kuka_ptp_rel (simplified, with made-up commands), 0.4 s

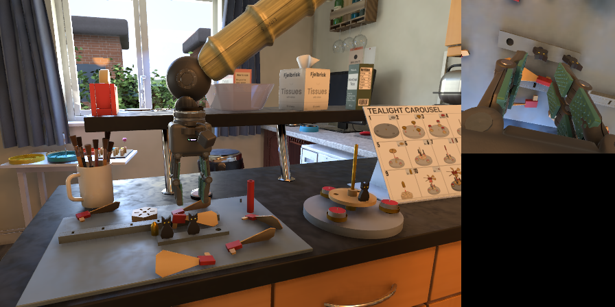R joints 125 25 37 100 121 53 -104, 771 -139 103, 2 0 -100, 45 89 1, 40. Torso joints 712. Base. Camera 293 205 311, 70 -68 -21, -69 -72 0

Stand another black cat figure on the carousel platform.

PTP_REL {A1 -0.82, A2 -0.12, A3 -0.32, A4 -0.22, A5 -0.16, A6 -0.85, A7 -0.36}
GRIP(31.7)
